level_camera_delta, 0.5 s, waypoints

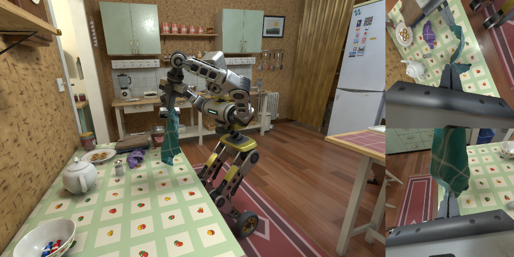R -118 293 938, 22 62 -76, -93 -10 -35, 2. L -108 159 809, -26 93 24, 87 34 -37, 2. Base. Camera 1268, -1 31 95, 100 4 0

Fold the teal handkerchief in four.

R488465525526506518501 L517518487503462496501 B500500500
